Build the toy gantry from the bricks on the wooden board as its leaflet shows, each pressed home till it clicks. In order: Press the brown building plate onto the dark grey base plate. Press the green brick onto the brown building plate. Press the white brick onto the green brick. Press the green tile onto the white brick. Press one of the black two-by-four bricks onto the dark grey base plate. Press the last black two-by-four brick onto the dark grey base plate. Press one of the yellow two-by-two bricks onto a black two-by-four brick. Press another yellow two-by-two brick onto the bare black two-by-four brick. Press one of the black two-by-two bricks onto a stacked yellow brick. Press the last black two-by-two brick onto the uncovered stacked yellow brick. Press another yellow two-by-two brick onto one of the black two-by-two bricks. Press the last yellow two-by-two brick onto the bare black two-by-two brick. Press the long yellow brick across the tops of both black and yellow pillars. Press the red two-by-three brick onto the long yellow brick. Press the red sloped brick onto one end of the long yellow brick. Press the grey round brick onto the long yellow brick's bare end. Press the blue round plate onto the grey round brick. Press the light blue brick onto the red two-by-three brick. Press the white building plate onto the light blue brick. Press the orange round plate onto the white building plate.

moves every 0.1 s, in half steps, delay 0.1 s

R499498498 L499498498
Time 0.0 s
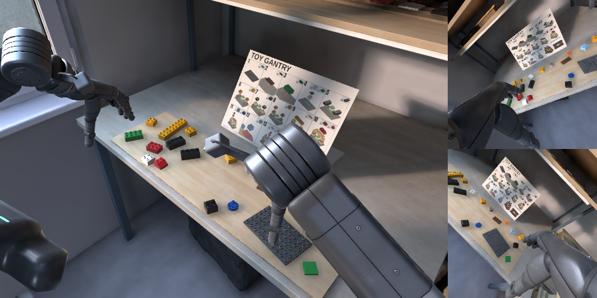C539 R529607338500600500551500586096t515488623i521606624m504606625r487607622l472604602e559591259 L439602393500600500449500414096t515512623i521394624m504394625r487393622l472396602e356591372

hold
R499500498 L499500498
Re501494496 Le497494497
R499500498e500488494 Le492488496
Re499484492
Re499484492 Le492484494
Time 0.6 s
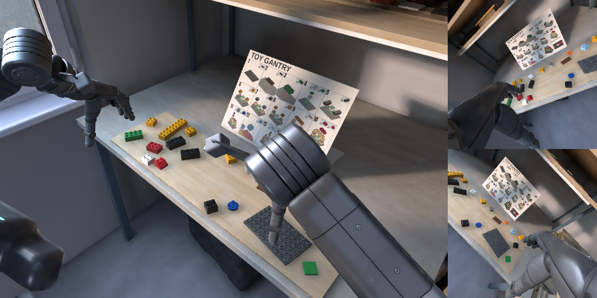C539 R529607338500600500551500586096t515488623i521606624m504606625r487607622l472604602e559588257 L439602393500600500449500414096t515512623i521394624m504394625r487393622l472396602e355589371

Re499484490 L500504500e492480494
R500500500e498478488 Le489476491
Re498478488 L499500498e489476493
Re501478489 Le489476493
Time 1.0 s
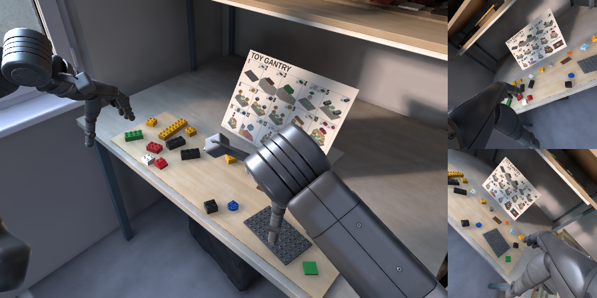C539 R529608338500600500551500586096t515488623i521606624m504606625r487607622l472604602e559585255 L439603393500600500449500414096t515512623i521394624m504394625r487393622l472396602e353585370

Re500472487 Le489470491
Re497470486 Le487468492
Re498472488 Le489470493
Re499470490 Le489470493
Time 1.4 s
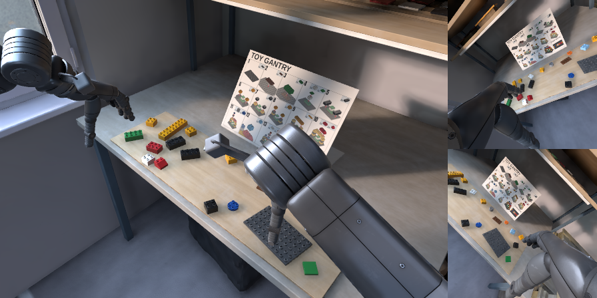C539 R528608338500600500551500586096t515488623i521606624m504606625r487607622l472604602e559580253 L439602393500600500449500414096t515512623i521394624m504394625r487393622l472396602e351580368

Re499470490 Le489468493
Re499468490 Le489466493
R499498496e499468490 L499498496e491466492
Re499472492 Le492470494
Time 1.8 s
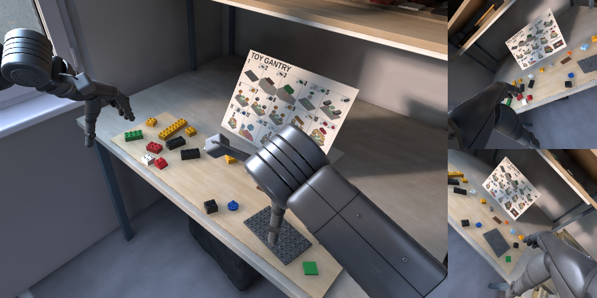C539 R528608338500600500551500586096t515488623i521606624m504606625r487607622l472604602e558574251 L439603393500600500449500414096t515512623i521394624m504394625r487393622l472396602e349574367

Re500474494 Le494472496
Re500472494 Le494470496
Re500472494 Le494470496
Re499476496 L499496498e495474497
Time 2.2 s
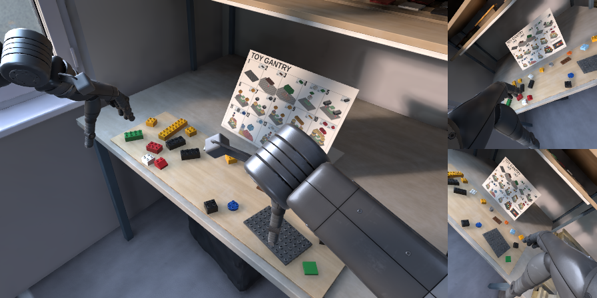C539 R529608338500600500551500586096t515488623i521606624m504606625r487607622l472604602e558568250 L439603393500600500449500414096t515512623i521394624m504394625r487393622l472396602e348567366

Re499480498 Le497480499
R499496498e499484498 Le496482499
Re499488498 Le496484499
L499496498
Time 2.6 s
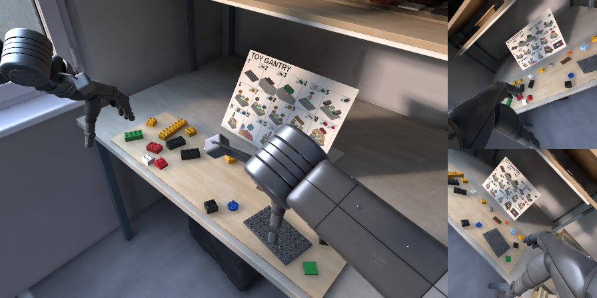C539 R528608338500600500551500586096t515488623i521606624m504606625r487607622l472604602e558564249 L439602393500600500449500414096t515512623i521394624m504394625r487393622l472396602e347563365

Re500494500 Le500494500
hold
hold
hold
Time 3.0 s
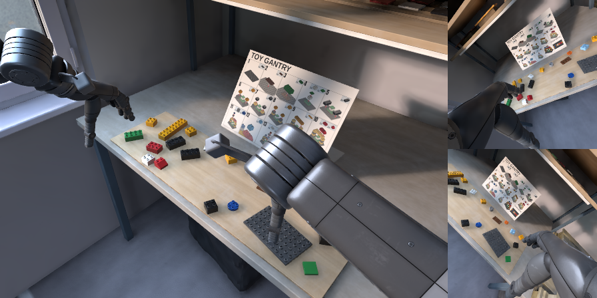C539 R529607338500600500551500586096t515488623i521606624m504606625r487607622l472604602e558562249 L439602393500600500449500414096t515512623i521394624m504394625r487393622l472396602e347561365

hold
hold
B502501498
B508505488
B519512473
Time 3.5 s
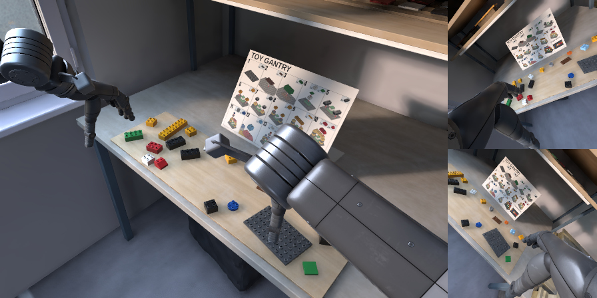C539 R529607338500600500552500586096t515488623i521606624m504606625r487607622l472604602e558562249 L439602393500600500449500414096t515512623i521394624m504394625r487393622l472396602e348561368

B531518457
B541524443
B548527435
B552529429
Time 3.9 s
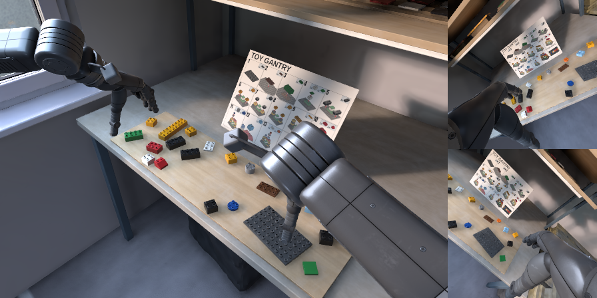C539 R539607340500600500563500578096t515488623i521606624m504606625r487607622l472604602e555562248 L458602407500600500438500422096t515512623i521394624m504394625r487393622l472396602e367561397

B552528429
B550527430
B545524438
B537520449
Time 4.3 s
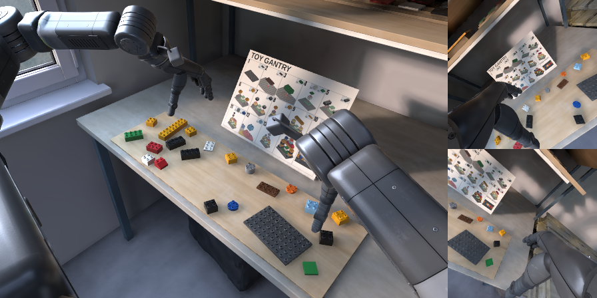C539 R553607341500600500576500565096t515488623i521606624m504606625r487607622l472604602e553562247 L485603422500600499424500435096t515512623i521394624m504394625r487393622l472396602e389561424

B526515463
B515509479
hold
hold
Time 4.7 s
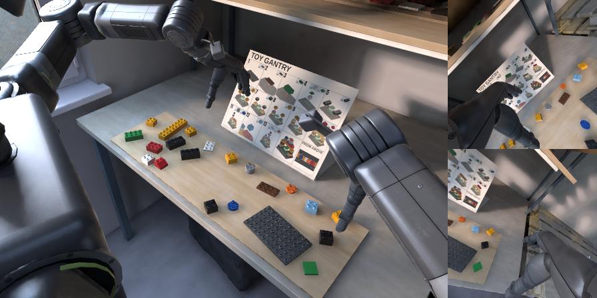C539 R562608340500600500583500556096t515488623i521606624m504606625r487607622l472604602e551562246 L505603428500600499417499444096t515512623i521394624m504394625r487393622l472396602e409561441

hold
hold
hold
hold
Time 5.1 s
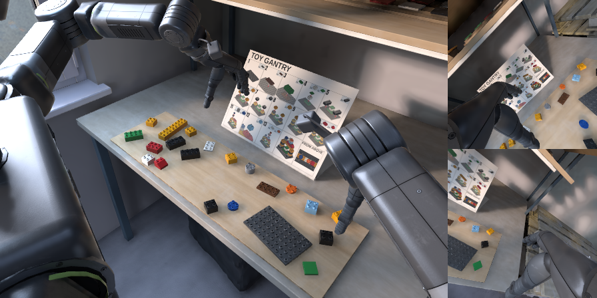C539 R561607339500600500583500556096t515488623i521606624m504606625r487607622l472604602e551562246 L503602426500600500417500444096t515512623i521394624m504394625r487393622l472396602e409561441

hold
hold
hold
L497496497
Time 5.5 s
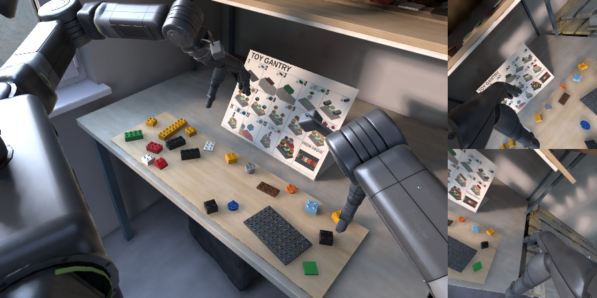C539 R562608340500600500583500556096t515488623i521606624m504606625r487607622l472604602e551562246 L504602428500600500417500444096t515512623i521394624m504394625r487393622l472396602e409561441

L499498498
Lr500501500
Li501500500m501500500r500518501l500505503
Li502500500r500547490l503533506
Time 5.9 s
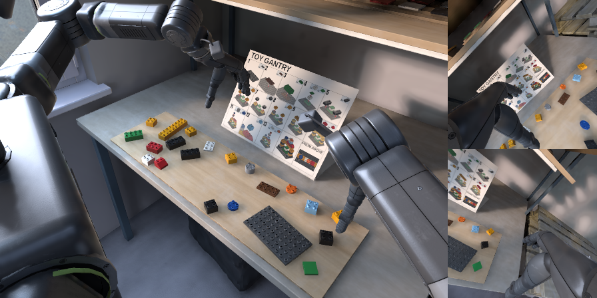C539 R562607339500600500583500556096t515488623i521606624m504606625r487607622l472604602e551562246 L504602427500600500417500444096t515512623i521394624m504394625r487393622l472396602e409561441

Li502500500m502500500r502563461l507560489
Lr503545450l507558460
Lr502519457l502530455
Lr501502480l501505469
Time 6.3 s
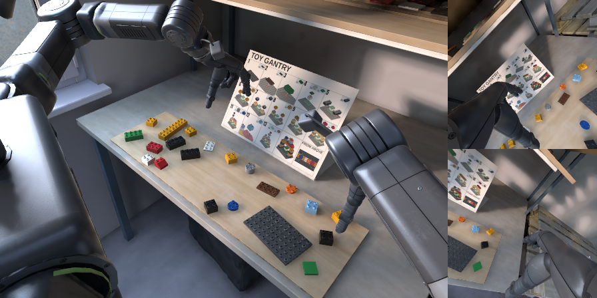C539 R562607340500600500583500556096t515488623i521606624m504606625r487607622l472604602e551562246 L504602427500600500417500444096t515512623i523394624m506394625r489458587l478456592e409561441

Ll501499491
Lr500500497l501500496
Ri499500500m500495500r500499500
Ri497500500m500471496r500482501l500495503
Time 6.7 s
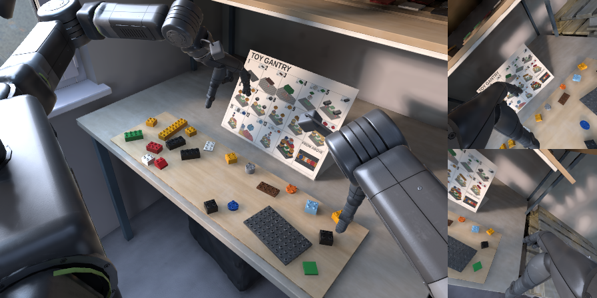C539 R562607340500600500583500556096t515488623i521606624m504605625r487606622l472604602e551562246 L504602427500600500417500444096t515512623i523394624m506394625r490460566l479461561e409561441

Ri495500500m501446477r501452490l503467506
Ri495500500m502447460r502438461l507440489
Rm502469455r502456449l507442460
Rm501490471r501482461l502470454
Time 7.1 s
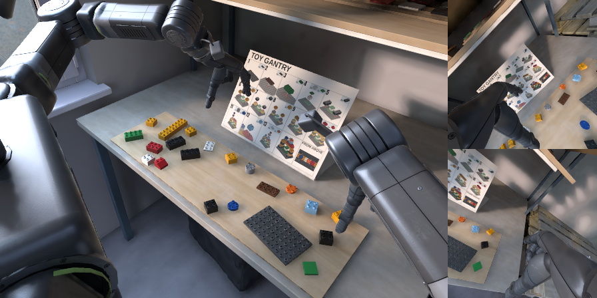C539 R562607340500600500583500556074t515488623i516605624m505548595r489547598l477555602e551562246 L504602427500600500417500444096t515512623i523394624m506394625r490460566l479461560e409561441

Rr501498480l500494469
Rl501502489
Rr500500495l500501497
Rr500500498l501500498
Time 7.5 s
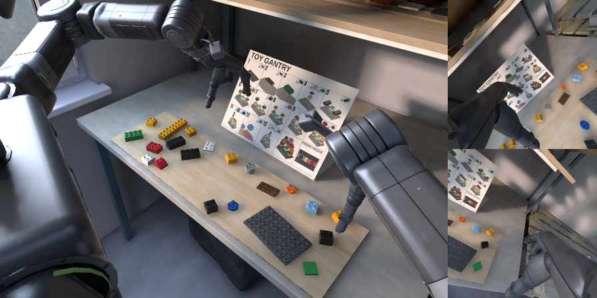C539 R562607340500600500583500556072t515488623i515605624m506544575r490540568l478539561e551562246 L504602427500600500417500444096t515512623i523394624m506394625r490460566l479461560e409561441

hold
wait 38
R498500501i500498501 L496498499i501502501
R492508515500498500500t500506502i500488502 L484504508500496500500t500494501i501509501m500506500
R485518532t500511501i500483499 L468512517500492500500t500489501i500514501m500512500
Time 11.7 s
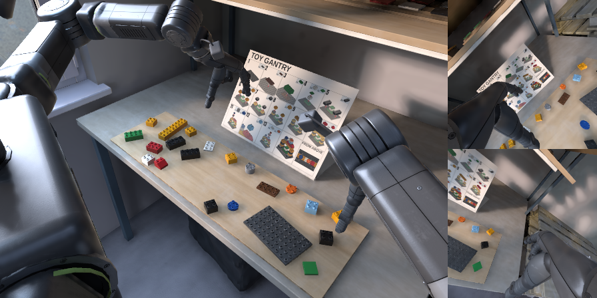C539 R562608340500600500583500556072t515488623i515604624m506544575r490540566l479539559e551562247 L504602427500600500417500444096t515512623i524395625m506394625r490460566l479461560e409561441

R477536556500494500500t500511501i500486497 L448528532500484500500t500489501i500512500m500512500
R472552575500492500500t500511500i500490490 L430542542500476500500t500488500i500510500m500512500
R468564587500490500500t500509496i501490484 L420550550500470500500t500487500i500511500m500512500
R467566589501488497500t500511489i501489486e510526592 L418552551500466500500t500488500i500505500m500512500
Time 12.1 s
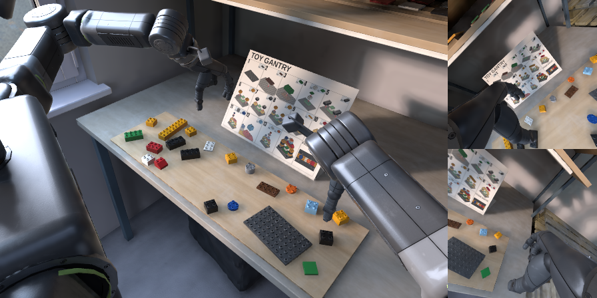C539 R557616352499600500580501559048t515502624i515584619m506544575r490540566l479539559e553565257 L493609434500600500425500433072t515498624i524412626m506409625r490460566l479461560e400565441

R466568587502488499500t500512483i500497492e503528590 L418554551500464500500t500494500i500504500m500505500
R468570587502488499500t500509486i500497498e498532589 L417556549500462500500t500499500m501500500e433522482
R468570587500486500500t500504497i501496499m500500499 L417554547500462500500t500490499i500507499m500504499r500499499l500499498
R468564587502486499500t500508504i502488497m500500497r500500498l500501498 L420548546502462499500t500499500i500502500m500502500r500499500l500500499
